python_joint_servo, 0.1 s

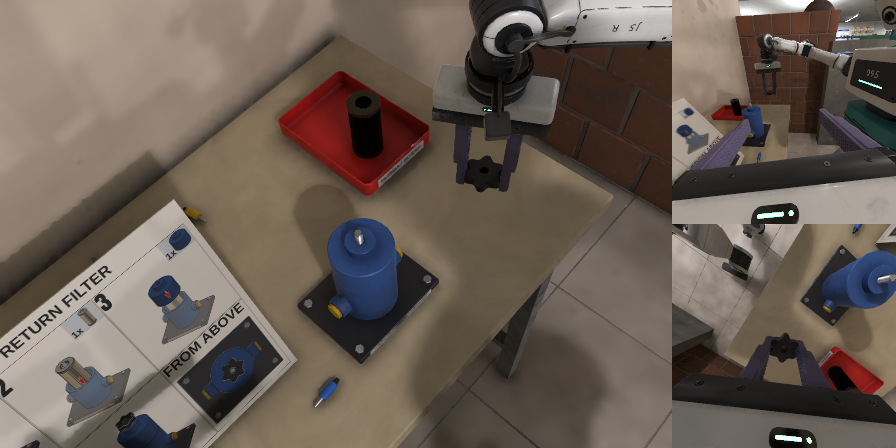R joints 114 50 -101 90 -75 97 -69, 490 -293 1020, 0 0 -100, 95 31 0, 44. L joints 47 52 -20 91 -44 87 -51, 445 182 1128, -7 -98 -20, -99 5 11, 128. Torso joints 326. Camera 305 171 1695, 38 -38 -84, -81 -57 -12
right.servo_j([1.993, 0.870, -1.770, 1.563, -1.304, 1.699, -1.198])
right.gripper.move(0.044)
left.servo_j([0.829, 0.911, -0.342, 1.581, -0.762, 1.527, -0.886])
left.gripper.move(0.128)
torso.move(0.326)

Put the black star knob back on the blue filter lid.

right.servo_j([2.030, 0.794, -1.758, 1.485, -1.266, 1.741, -1.351])
right.gripper.move(0.034)
left.servo_j([0.826, 0.912, -0.342, 1.581, -0.762, 1.527, -0.889])
torso.move(0.327)
